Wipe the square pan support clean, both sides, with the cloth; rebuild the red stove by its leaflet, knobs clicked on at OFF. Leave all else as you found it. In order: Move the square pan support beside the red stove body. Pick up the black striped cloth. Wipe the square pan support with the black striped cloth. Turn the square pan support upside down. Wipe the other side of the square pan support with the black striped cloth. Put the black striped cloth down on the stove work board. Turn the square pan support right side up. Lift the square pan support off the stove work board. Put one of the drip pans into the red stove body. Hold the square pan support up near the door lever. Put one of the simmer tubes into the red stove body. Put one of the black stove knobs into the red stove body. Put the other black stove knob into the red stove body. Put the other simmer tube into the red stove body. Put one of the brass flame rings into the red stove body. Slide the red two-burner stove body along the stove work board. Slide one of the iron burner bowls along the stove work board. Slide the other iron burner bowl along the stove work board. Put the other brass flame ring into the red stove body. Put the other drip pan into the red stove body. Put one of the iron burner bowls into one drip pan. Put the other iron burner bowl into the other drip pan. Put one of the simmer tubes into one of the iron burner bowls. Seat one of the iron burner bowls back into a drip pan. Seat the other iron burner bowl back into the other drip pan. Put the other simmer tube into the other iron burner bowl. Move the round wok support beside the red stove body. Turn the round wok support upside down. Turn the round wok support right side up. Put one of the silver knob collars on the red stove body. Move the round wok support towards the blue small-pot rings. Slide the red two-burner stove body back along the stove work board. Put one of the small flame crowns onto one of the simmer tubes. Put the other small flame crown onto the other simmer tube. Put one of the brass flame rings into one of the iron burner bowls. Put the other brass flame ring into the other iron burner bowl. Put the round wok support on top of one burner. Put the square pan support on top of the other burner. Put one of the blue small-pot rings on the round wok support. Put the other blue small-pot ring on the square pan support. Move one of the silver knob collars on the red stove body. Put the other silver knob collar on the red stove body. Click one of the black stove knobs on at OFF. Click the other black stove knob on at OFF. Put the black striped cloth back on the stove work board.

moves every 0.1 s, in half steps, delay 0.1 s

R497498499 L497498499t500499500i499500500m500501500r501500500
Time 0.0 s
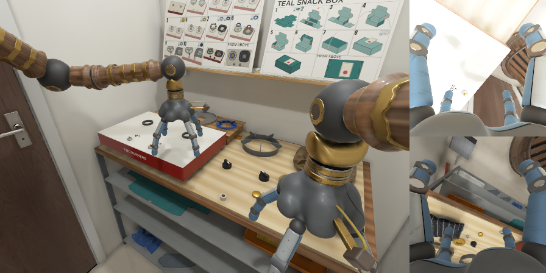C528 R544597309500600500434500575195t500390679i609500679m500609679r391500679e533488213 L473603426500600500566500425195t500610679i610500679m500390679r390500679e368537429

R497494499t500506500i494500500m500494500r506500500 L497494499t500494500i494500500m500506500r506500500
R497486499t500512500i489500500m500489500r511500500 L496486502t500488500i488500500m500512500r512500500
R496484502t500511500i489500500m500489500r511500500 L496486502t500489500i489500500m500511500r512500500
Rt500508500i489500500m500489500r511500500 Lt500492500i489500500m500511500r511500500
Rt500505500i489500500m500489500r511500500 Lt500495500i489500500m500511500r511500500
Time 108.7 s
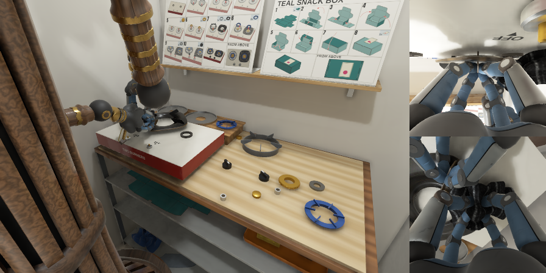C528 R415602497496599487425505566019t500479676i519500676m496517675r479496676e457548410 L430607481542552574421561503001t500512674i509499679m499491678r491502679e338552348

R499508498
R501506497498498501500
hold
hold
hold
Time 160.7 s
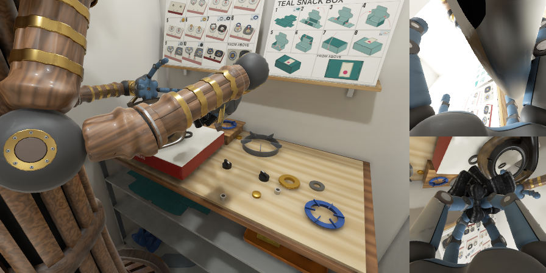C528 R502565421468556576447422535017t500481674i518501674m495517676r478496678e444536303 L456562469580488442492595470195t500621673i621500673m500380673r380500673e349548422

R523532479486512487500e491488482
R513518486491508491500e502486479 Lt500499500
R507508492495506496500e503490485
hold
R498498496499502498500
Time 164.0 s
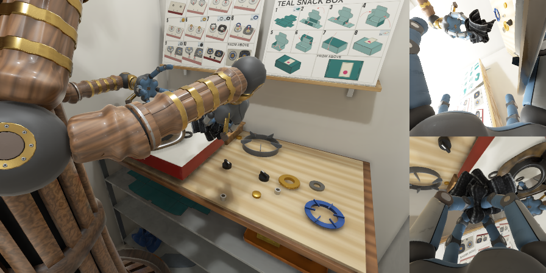C528 R510573416481567572444432548017t500481675i518501674m494517676r478496678e443533298 L455569472580512441473595482195t500620673i621500673m500380673r380500673e348548423

L494520510513500520500
L490520512513498520500
L489522514514500518500
L489522514514500518500
L489524517513500520500
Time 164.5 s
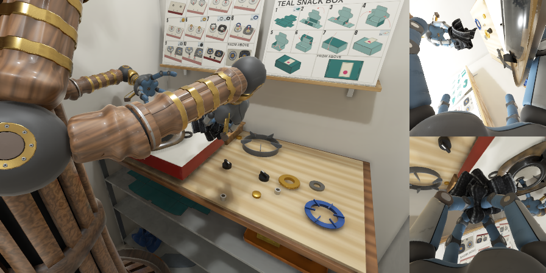C528 R510574416481567572444432548017t500481675i518501674m494517676r478496678e443533298 L453576476576532444457590494195t500620673i620500673m500380673r380500673e347547425

L489524517513500520500
L489524517512500519500
L489522514512500519500
L490520512513500516500
L492516511511500512500
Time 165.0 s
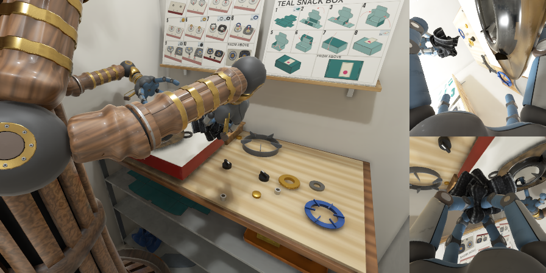C528 R510574416481567572444432548017t500481675i518501674m494517676r478496678e443533298 L450583481569551449442581503195t500620673i620500673m500380673r380500673e347546428

L494514510508498512500
L493512508508498512500
L493514508508500512500
L493514508506500512500
L493512508506500512500
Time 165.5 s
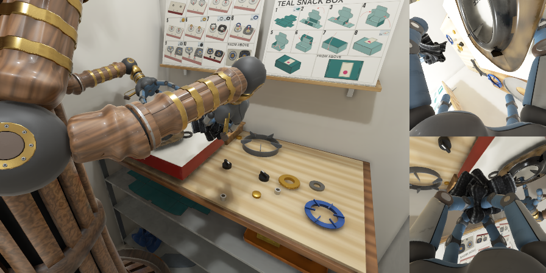C528 R510573416481567572444432548017t500481675i518501674m494517676r478496678e443533298 L448588485563563454433574510195t500620673i620500673m500380673r380500673e348545430

L494512510507500510500
L494510510507500510500
L494510510508500512500
L493508513508498512500
L491508513506498508500
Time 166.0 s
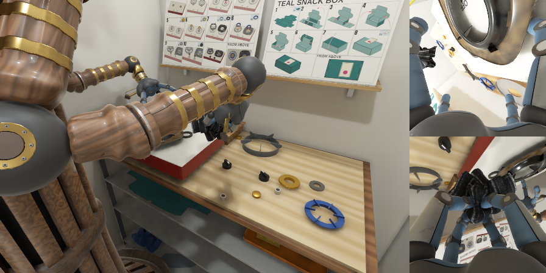C528 R510573416481567572444432548017t500481675i518501674m494517676r478496678e443533298 L447593488556572458426566515195t500620673i620500673m500380673r380500673e348544432

L491506513505500506500
L489504514504500507500
L491502513503500505500
L492502511502500504500
L493500508
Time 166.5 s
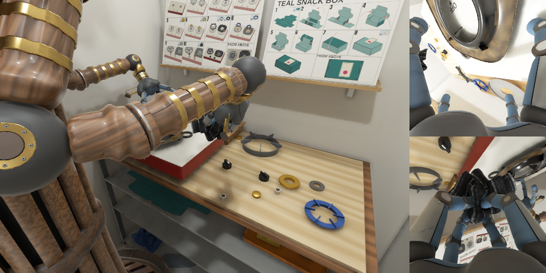C528 R510574416481567572444432548017t500481675i518501674m494517676r478496678e443533298 L445595492551577461422560517195t500620673i620500673m500380673r380500673e349542435

L496498505503500501500
L496498500
hold
hold
hold
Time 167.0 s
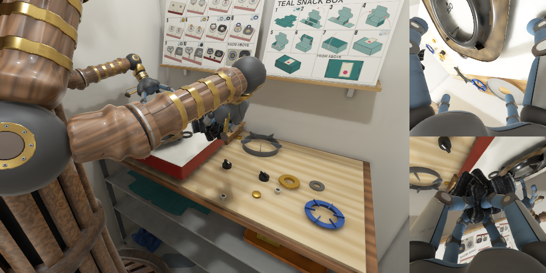C528 R510573416481567572444432548017t500481675i518501674m494517676r478496678e443533298 L444595494550578462421559518195t500620673i620500673m500380673r380500673e349542435

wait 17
L497494499t500495503i494500503m500506503r505500503
L497486499t500490506i488500506m500511506r511500506
L497476499t500489505i488500505m500512505r512500505
L496468500t500491503i490500504m500511504r511500504
L493460499t500494500i491500501m500509501r510500501
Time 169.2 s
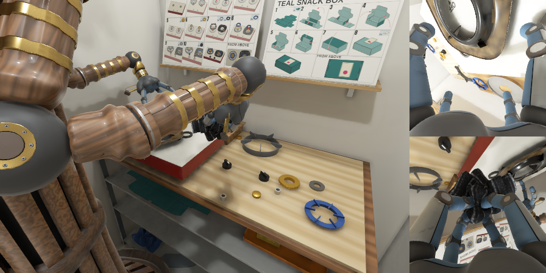C528 R510574416481567572444432548017t500481675i518501674m494517676r478496678e443533298 L444591494550578462421559518195t500609679i609500678m500391678r391500678e349542435

L492458497t500496500i488500501m500512501r512500501
L491462491502498499500t500497500i488500500m500512500r512500500
L487470484505498497500t500494500i488500500m500511500r511500500
L483482471510496497500t500490500i489500500m500511500r511500500
L481490463512494496500t500490500i488500500m500511500r511500500
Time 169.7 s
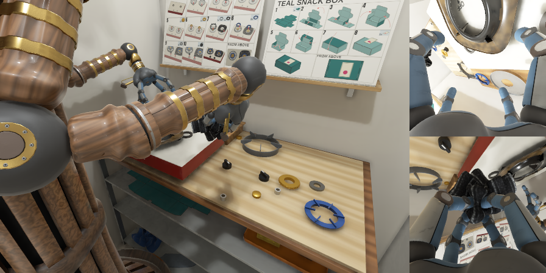C528 R510574416481567572444432548017t500481675i518501674m494517676r478496678e443533298 L442582492552579466422559518172t500600679i592500679m500408679r409500679e347543433

L480496456513494495500t500491500i488500500m500512500r511500500
R496498497499502498500 L476500454515494494500t500492500i488500500m500511500r511500500
L477502451515494494500t500491500i488500500m500512500r512500500
L476502454515494494500t500491500i488500500m500512500r512500500
L478502453516494496500t500490500i488500500m500512500r512500500
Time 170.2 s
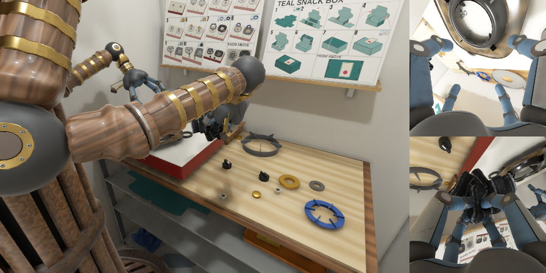C528 R510574416482567572444433548017t500481675i518501674m494517676r478496678e443533298 L437582481557580480423560522138t500584679i573500679m500426679r426500679e342552413

L478504453516494496500t500490500i488500500m500512500r512500500
R490500503497502499500 L478502453515492494500t500490500i488500500m500512500r512500500
R477504507494504501500 L476502454515492494500t500490500i488500500m500512500r512500500
R457510513487504500500 L476502454516492496500t500488500i488500500m500512500r512500500
R438514520482506500500 L476502454516494496500t500488500i488500500m500513500r513500500
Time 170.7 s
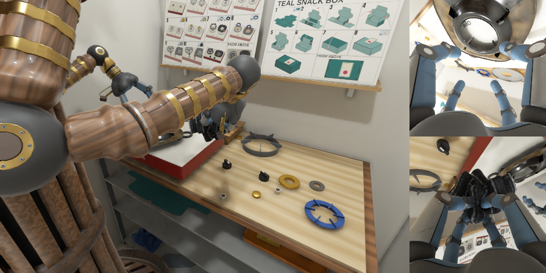C528 R507575417482569570445434551017t500481675i518501674m495517676r478496678e442533298 L431583469561579496424560526104t500568679i555500679m500444679r444500679e341557387

R422520527476508501500 L476502454515494494500t500488500i488500500m500513500r513500500
R408524531471508501500m505456460 L477504455515492494500t500488500i488500500m500513500r513500500
R405524535470506502500t500531477 L481508458518492495500t500488500i487500500m500513500r513500500
R405524535470506502500e506526533 L484512465518492495500t500487500i487500500m500513500r513500500e504478399
R405526535470508502500 L493518472520490494500t500487500i494500500m500506500r506500500e503476404
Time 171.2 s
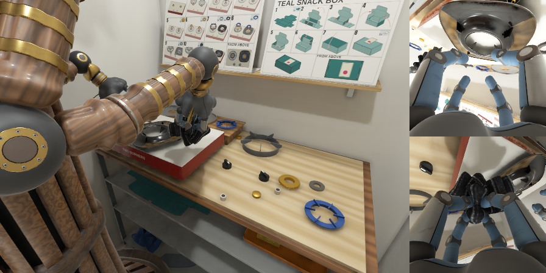C528 R484581425485584553449448568016t500480675i518500675m495516675r478496677e441533299 L425584458564575513425559530065t500548679i537500679m500463679r463500679e340555359

R410526535470508502500m505457461 L499522480523488493500t500487499i495500499m500505499r505500499e486474415
R418528533471506501500 L503530487526488494500t500491499i498500499m500502499e471476430
R428530530473506500500 L505534493525488492500t500492496i483500493m500517493r517500493e475476439
R442532527475506499500m504457462 L504534494521490494500t500499500i499500500m500501500r501500500
R456534525477506498500 L503532496518492495500t500498501
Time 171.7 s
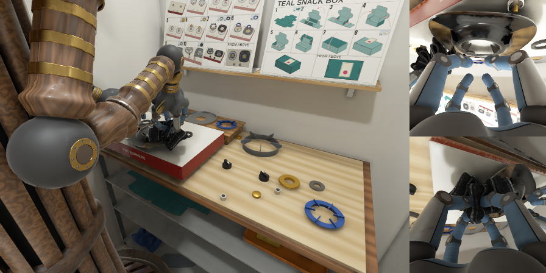C528 R462590433487594531454467583017t500479676i518499675m496515674r478496677e444542311 L426591455567566534426557535035t500531677i524500676m500477676r477500676e336548338

R470532520481506498500 L503528496512494496500t500500502i507500503
R479526515486504498500 L504520498505496497500i501500501m500499501r499500501
R485518510488502499500 L501514497502498499500t500490495i483500492m500517492r517500492
R491510505493502499500 L499508498t500499500i501500500m500499500r499500500
R496504500
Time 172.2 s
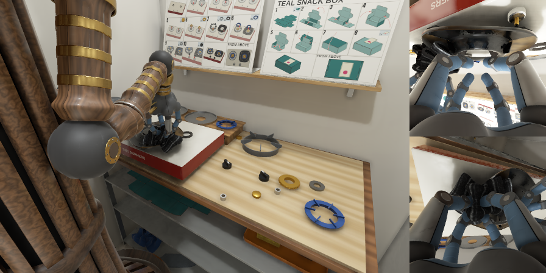C528 R456597437489598518457479588017t500479676i518498675m497515674r479496677e447548323 L427597455567562541426556536027t500526676i521500675m500479675r479500675e335546332

Lt500504503
Li504500502
hold
R498500501497500499500 L500500500
hold
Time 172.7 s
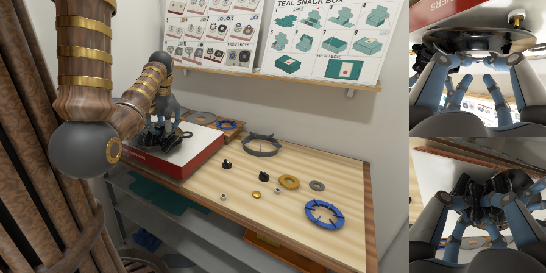C528 R456597437490598518457479588017t500479676i518498675m497515674r479496677e447548324 L426597455567562542426556536039t500530679i530500679m500470678r471500679e335546332

hold
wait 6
L499500498
L499502498
L499504498
L499506498
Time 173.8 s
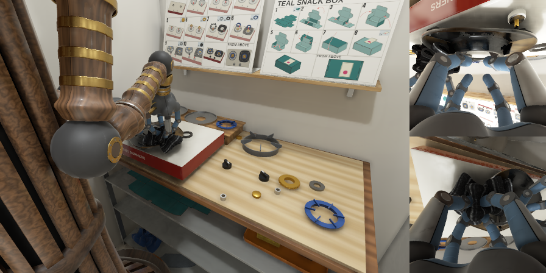C528 R456598437490598517457480588017t500479676i518498675m497515674r479496677e447548324 L427597455567562541426556536039t500530679i530500679m500470678r470500679e335546332

L500508500
L500508500
L497508499
L497510499
L499510498
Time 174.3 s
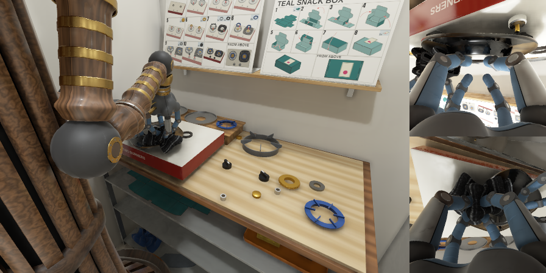C528 R456598437490598517457480588017t500479676i518498675m497515674r479496677e447548324 L427599455567562541426556536040t500530679i530500679m500470678r470500679e334546333

L499510498
L499510498
L499512498
L499514498500500500500t500503501
L501514497t500505502i502503501
